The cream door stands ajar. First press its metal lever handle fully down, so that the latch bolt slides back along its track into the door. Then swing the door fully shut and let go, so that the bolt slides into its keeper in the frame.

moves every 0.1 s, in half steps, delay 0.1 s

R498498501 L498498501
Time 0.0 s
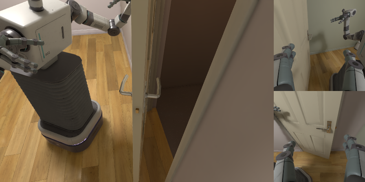C545 R416578371588543521522504403126t500425646i512574647m488574647e327637345 L483579493483526405401497517126t500575645i512426647m488426647e455645577

R507506505497498499500t500506500i500494500m500494500
R523518509493496499500t500512500i500489500m500489500
R541534510486496498500i500489500m500489500
R559548514480494497500t500510499i500490499m500490499
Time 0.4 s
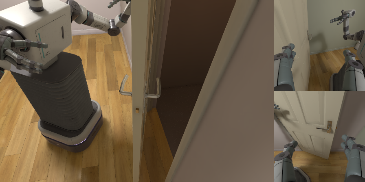C545 R421582372587544521524499403111t500435646i512564647m488564647e327639346 L483580493483526405401497517126t500575645i512426647m488426647e455645577

R573556518476490497500t500507500i500489500m500489500
R578560520472490499500t500506500i500489500m500489500
R578556520466490500500t500505500i500488500m500488500
R573548518466490500500t500506500i500489500m500489500
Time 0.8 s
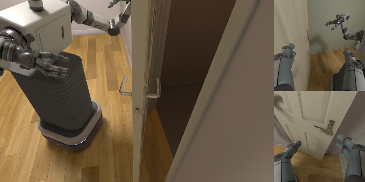C545 R438596376586547518531478408091t500443646i512551647m488551647e327636345 L483580493483526405401497517126t500575645i512426647m488426647e455645577

R567540519465490502500t500507500i500489500m500489500
R559534519464490505500t500508500i500488500m500488500
R550522517469490505500t500509500i500488500m500488500
R533512512478494505500t500509500i500488500m500488500e493376479
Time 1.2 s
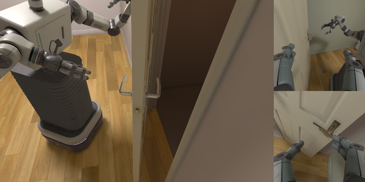C545 R452604380583554512539458418069t500451646i512538647m488538647e327615338 L483580493483526405401497517126t500575645i512426647m488426647e455645577

R521506501480498506500t500509500i500495500m500495500e480356497
R521506501480496506500t500508500i500495500m500495500e481322510
R524502508477494508500t500511500e500306527
R538510525471490513500t500502499i500496499m500496499e542302537 L498500501
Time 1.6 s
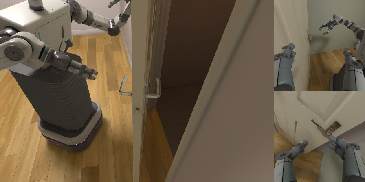C545 R456607379580560505543448426052t500462646i512531647m488531647e324583339 L483580493483526405401497517126t500575645i512426647m488426647e455646577

R543498527465490516500t500512498i500489498m500489498
R535500520468492517500t500503500i500499500m500499500
R529498516470494516500t500508499i500496499m500496499
R528496515469494518500t500500501i500505501m500505501
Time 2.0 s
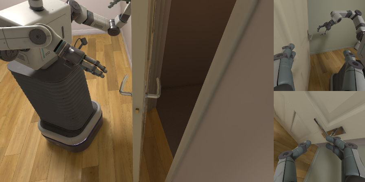C545 R464608383573568496554439441039t500469645i512526646m488526646e334558346 L483580493483526405401497517126t500575645i512426647m488426647e455645577

R527496517471494522500
R528496519472496524500e580448544
R529498516474496523500e581468534 L496498502
R530500518476496524500e585478532
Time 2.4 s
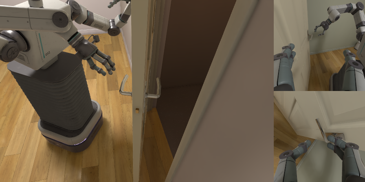C545 R472608387559578481568439459043t500469646i512529647m488529647e354541359 L483580493483526405401497517126t500575645i512426647m488426647e455645577

R531500520476498524500e590484534
R531506520475498526500e595494534
R533508521477498525500e602524514
R533508521481498524500e609564488
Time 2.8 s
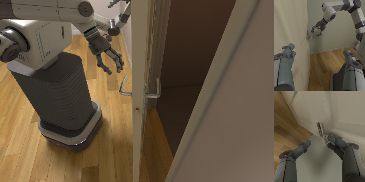C545 R479609392544584467580447471043t500469646i512530647m488530647e373540364 L483580493483526405401497517126t500575645i512426647m488426647e455645577

R528508515486500521500e596580477
R518506509490502515500e574574482
R506500503e542546489
R498498501498500501500
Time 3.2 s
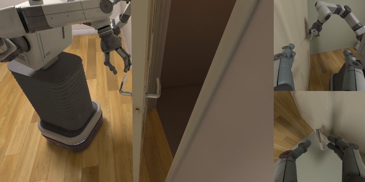C545 R484612394534585460585455475043t500469646i512530647m488530647e388554360 L483580493483526405401496517126t500575645i512426647m488426647e455645577

hold
L497498499
R499498498
hold
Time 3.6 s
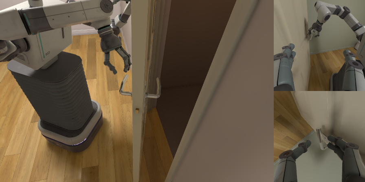C545 R483611394534585460585454475043t500469646i512530647m488530647e389554360 L483580493483526405401497517126t500575645i512426647m488426647e455645577

R496496497
hold
R496494497
hold
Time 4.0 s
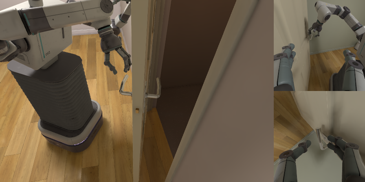C545 R483611394534585460585454475043t500469646i512530647m488530647e388554360 L483580493483526405401497517126t500575645i512426647m488426647e455645577

R497498499
hold
R496498497
R495494494
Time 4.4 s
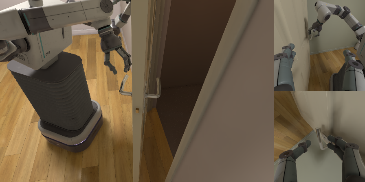C545 R483611393534585460585454475043t500469646i512530647m488530647e388554360 L483580493483526405401497517126t500575645i512426647m488426647e455645577

R492490484497502499500
R485488472496506500500
R480484458495508498500
R474478446494508497500e469486493
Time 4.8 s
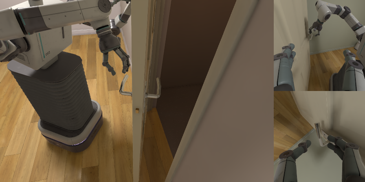C545 R481609388533584457584453473043t500469646i512530647m488530647e385553358 L483580493483526405401497517126t500575645i512426647m488426647e455645577

R465474437492510497500e460482492
R459472431493512499500e454484490
R452470421493514499500e445486486
R447468415494514497500e440490484
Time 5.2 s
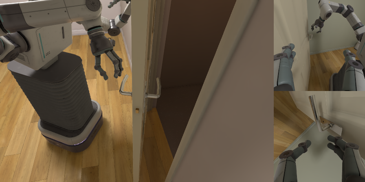C545 R473604373530581450581450469043t500469646i512530647m488530647e373550356 L483580493483526405401497517126t500575645i512426647m488426647e455645577

R441466413495516496500e434490485
R433470415498518496500e429494485
R431472419500518496500e426502484
R428476423503518492500e422510484
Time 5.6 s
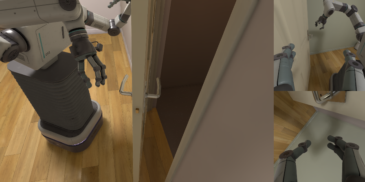C545 R459597354527579445575447460043t500469646i512530647m488530647e356549352 L483579493483526405401497517126t500575645i512426647m488426647e455645577

R427482425508518489500e419518484
R429488433512516489500e421526483
R433494445514514488500e428534483
R437502454516512487500e431542484
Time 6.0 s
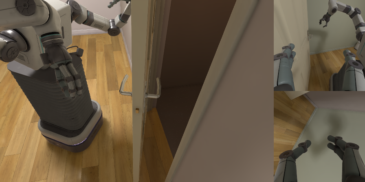C545 R446595341527581448566445449043t500469646i512530647m488530647e341553349 L483579493483526405401497517126t500575645i512426647m488426647e455645577

R445510463519508488500e438548485
R454516477519506488500e449554484
R463520490520504487500e458558484
R474522502520500487500e466558486
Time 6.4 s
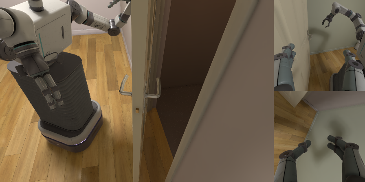C545 R435599334534585459556447436043t500469646i512530647m488530647e324569344 L483579493483526405401497517126t500575645i512426647m488426647e455645577

R486524512520496487500e475562486
R496524522520492487500e485564485
R503520532519490488500e495556487
R507518539518488486500e503554489
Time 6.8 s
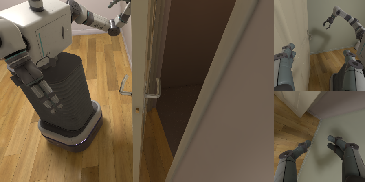C545 R434604339544586475555452432043t500469646i512530647m488530647e320584340 L483579493483526405401497517126t500575645i512426647m488426647e455645577

R512516545516486487500e508554489
R516510548514486488500e515546490
R517508550511486492500e520544492
R517504550511486492500e524546490
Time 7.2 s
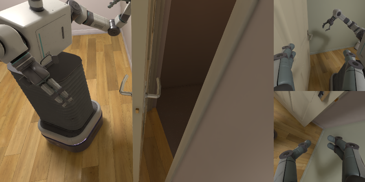C545 R439607349553584489558454433043t500469646i512530647m488530647e323594338 L483579493483526405401497517126t500575645i512426647m488426647e455645577

R515504546510486493500e528542490
R514498544507486492500e528532492
R511496542505488493500e529528494
R510498536504490495500e526530493
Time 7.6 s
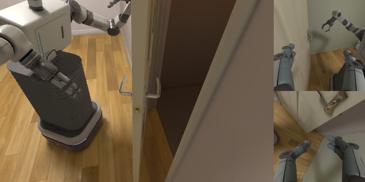C545 R443608359558581499562455436043t500469646i512530647m488530647e327600337 L483580493483526405401497517126t500575645i512426647m488426647e455645577

R508494528504492495500e521518496
R503494519503494496500e514516497
R499496512e517512498
R498500505500498500500e512510498
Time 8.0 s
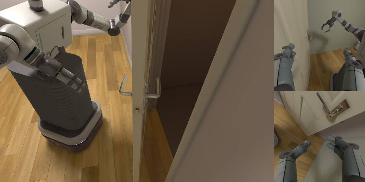C545 R445607363560580503564455438043t500469646i512530647m488530647e330602336 L483579493483526405401497517126t500575645i512426647m488426647e455645577

Re511506499
hold
hold
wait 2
R495498503
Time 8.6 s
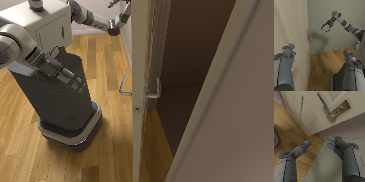C545 R445607364560580504564455438043t500469646i512530647m488530647e330602336 L483579493483526405401497517126t500575645i512426647m488426647e455645577

hold
R495496503
hold
R496498502
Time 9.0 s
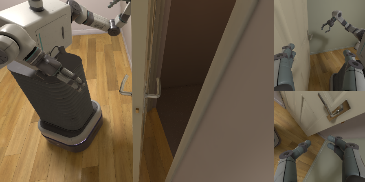C545 R444607364560580504564455438043t500469646i512530647m488530647e329602336 L483579493483526405401497517126t500575645i512426647m488426647e455645577

hold
R501500506498500501500
R516500521490498503500
R534500539481496507500
R552498556474496511500
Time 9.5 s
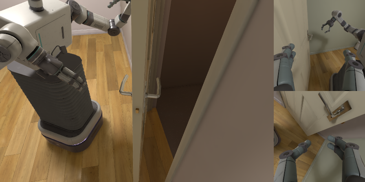C545 R447608367558581501566453441043t500469646i512530647m488530647e343610335 L483579493483526405401497517126t500575645i512426647m488426647e455645577

R564496566469496514500
R567494569467494515500e650474523
R569496568466494518500e628440528
R568496557468494517500e608426534
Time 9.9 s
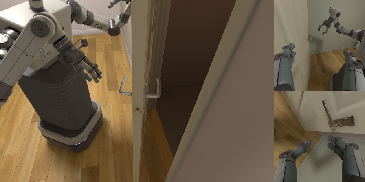C545 R461608380549586484574449455043t500469646i512530647m488530647e375607339 L483580493483526405401497517126t500575645i512426647m488426647e455645577

R572502555469492518500e601424542
R569508545473494517500e585432546
R563508539476494515500e572438548
R552510529482496514500e556450543
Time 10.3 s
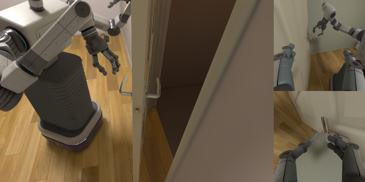C545 R476609390538586466582452470043t500469646i512530647m488530647e394591349 L483580493483526405401497517126t500575645i512426647m488426647e455645577

R535508520487498509500e540466533
R516502510e521486518
Re505498504
R496498497502498499500 L495496498
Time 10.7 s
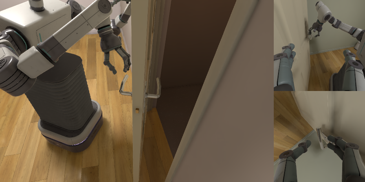C545 R483611394533585460585455474043t500469646i512530647m488530647e399586353 L483580493483526405401497517126t500575645i512426647m488426647e455645577

hold
hold
hold
hold
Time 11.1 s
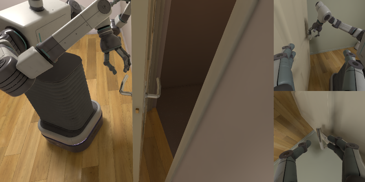C545 R483611394534585461585455475043t500469646i512530647m488530647e399587353 L483580493483526405401497517126t500575645i512426647m488426647e455645577

hold
R496496497
hold
hold
hold
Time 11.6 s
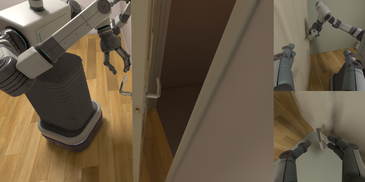C545 R483611393534585461585455475043t500469646i512530647m488530647e399587353 L483580493483526405401497517126t500575645i512426647m488426647e455645577

R506518490t500505500i500495500m500495500e497494499
R515540481e493498495
R519558472t500505500i500495500m500495500
R522564468t500505500i500495500m500495500
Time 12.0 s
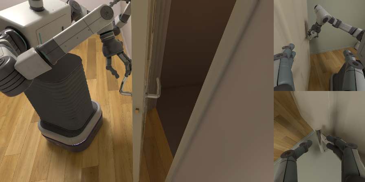C545 R486619390534585460585455475035t500473646i512525647m488525647e397587352 L483579493483526405401497517126t500575645i512426647m488426647e455645577

R517568468t500505500i500495500m500495500
R511564469t500505500i500495500m500495500
R508556473t500505500i500495500m500495500
R510544477t500505500i500495500m500495500
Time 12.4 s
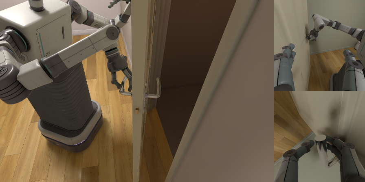C545 R490633383534585461586455475024t500479646i512520647m488520647e396593349 L483580493483526405401497517126t500575645i512426647m488426647e455645577

R509536479494500501500t500505500i500495500m500495500
R505532484485500501500t500505500i500495500m500495500
R500528482476500501500t500505500i500495500m500495500
R495526478468500503500t500505500i500495500m500495500
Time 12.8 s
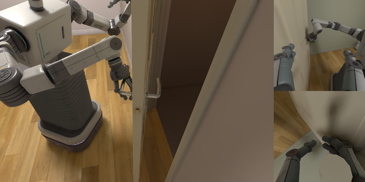C545 R492641379533581452586453480012t500485646i512514647m488514647e397595350 L483579493483526405401497517126t500575645i512426647m488426647e455645577

R494528471464500505500t500505500i500501500m500501500
R493530465463500506500t500505500i500502500m500502500
R493528461463500506500t500505500
R491524457464500505500t500505500m500501500
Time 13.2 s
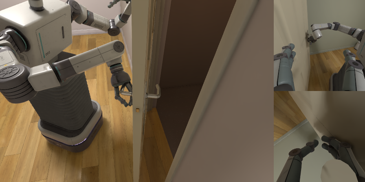C545 R491645373530567432588453493006t500491646i512514647m488514647e400594353 L483580493483526405401497517126t500575645i512426647m488426647e455645577

R491520457466500504500t500503498i500496499m500496499e516490514
R495516455470500502500t500511493i500489496m500489496e515480515 L496496497
R515510460480498501500t500520487i500481492m500481492
R538506469491494500500t500524483i500478489m500479489
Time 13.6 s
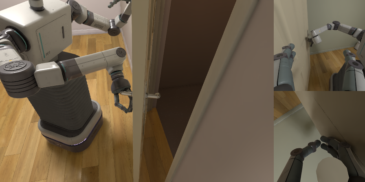C545 R492647366530552420589455504000t500499641i512507644m488506644e403591356 L483579494483525405401497517126t500575645i512426647m488426647e455645577

R561510470496492500500t500518488i500485492m500485492
R577510471497490499500t500512493i500489495m500489495
R586510471500488500500t500504498i500495498m500495498
R590510473499486498500t500499501i500500501m500500501
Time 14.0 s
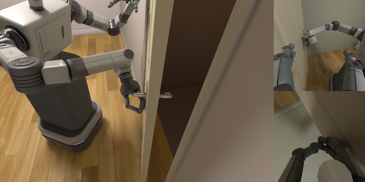C545 R505647364535550421589456511000t500502640i512504643m488504643e408591360 L483580494483526405401497517126t500575645i512426647m488426647e455645577

R590510478499484498500t500493503i500505502m500505502
R591510480501484497500t500492503i500506502m500506502
R585510481498486496500t500493503
R581510482498486496500m500503501e537512553
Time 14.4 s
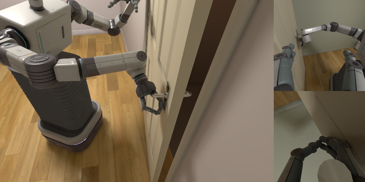C545 R528647364543551426588456521000t500495643i512509646m488509645e417594371 L483580494483526405401497517126t500575645i512426647m488426647e455645577

R569510484500488496500t500509496i500493497m500493497e532510549
R555510485500490496500t500521488i500483492m500483492
R541510483498492496500t500526483i500479489m500479489
R532510483498494496500t500518488i500484492m500484492
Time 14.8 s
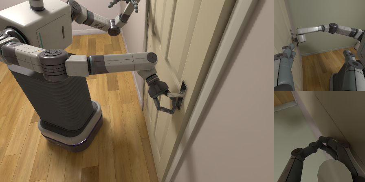C545 R541647364548551429586457527000t500502640i512505644m488505644e423595381 L483580494483526405401497517126t500575645i512426647m488426647e455645577

R526510484500494496500t500511493i500490495m500490495
R521510484500494496500t500504497i500495498m500496498
R518510484t500498501i500500501m500500501
R518510482500498496500t500493503i500505502m500505502
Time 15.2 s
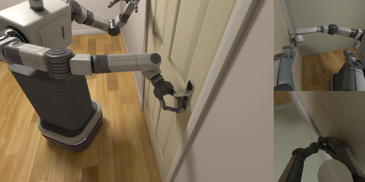C545 R547647365551551431585456530000t500501640i512505644m488505644e426597386 L483579494483526405401497517126t500575645i512426647m488426647e455645577

R511510483t500492503i500506502m500506502
R508512480499502498500t500493503m500505502
L504500495
R505512479t500509496i500493497m500493497 L502500495
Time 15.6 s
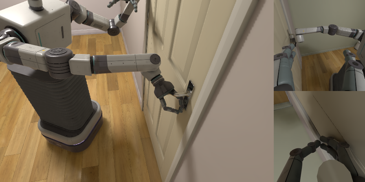C545 R547647365554550433583455533000t500494643i512509646m488510646e425597386 L483579494483526405401497517126t500575645i512426647m488426647e455645577

R504510482t500515492i500489495m500488494
R502506490506506503500t500507496i500496498m500495497
R499502503513508504500t500488502i500509501m500509501 L501498497
R495490516521508505500t500476504i500518503m500518503
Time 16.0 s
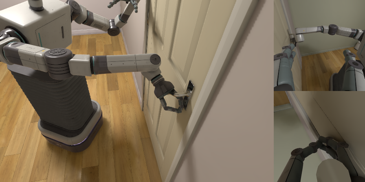C545 R547647366554554435583454530000t500498641i512507644m488507644e425597384 L483580493483526405401497517126t500575645i512426647m488426647e455645577

R492476529528506506500t500477504i500518503m500519503
R493464533531506508500i500519502m500516502
R494458535533504507500i500519502m500510501
R498456530532502506500i500519501m500508500 L497498499
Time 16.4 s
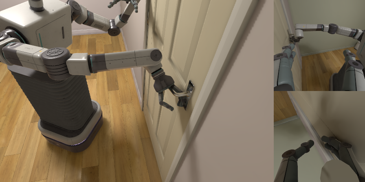C545 R545642373550569447586453519026t500476645i512515645m488523647e424594382 L483579493483526405401497517126t500575645i512426647m488426647e455645577

R499456528532502506500t500500501i500519501
R488450529522502504500i500520501
R476442533512500501500t500501500i500521501
R466430543i500518502m500499501
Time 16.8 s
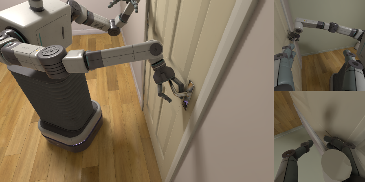C545 R542633378547577458587453511034t500475646i512524645m488529647e422590380 L483580493483526405401497517126t500575645i512426647m488426647e455645577

R459420551i500514502m500496500
R457420556i500506501m500495500
R453426556i500492500 L496498500
R436442547i500488500 L497498499
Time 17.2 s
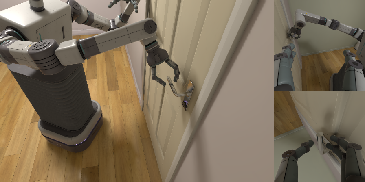C545 R534617390548578459587452511037t500476645i512536647m488525647e419582377 L483580493483526405401497517126t500575645i512426647m488426647e455645577

R421458534501500502500i500488499
R411476519m500499500
R410492509
R422500502i500498500
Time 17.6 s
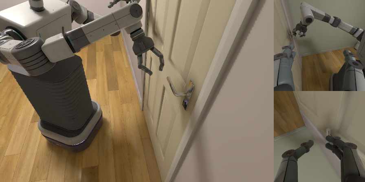C545 R516612395548578459587452511031t500476645i512524646m488524647e411578367 L483580493483526405401497517126t500575645i512426647m488426647e455645577

R446500501
R471500501 L497498499
R489498501
hold
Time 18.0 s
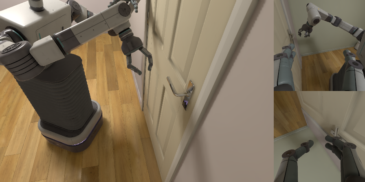C545 R509612396547578459587453511030t500476645i512523647m488523647e407578363 L483580493483526405401497517126t500575645i512426647m488426647e455645577

hold
hold
hold
hold
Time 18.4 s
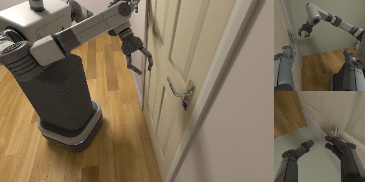C545 R509612396547578459588453511030t500476645i512523647m488523647e407578363 L483580493483526405401497517126t500575645i512426647m488426647e455645577

hold
hold
hold
hold
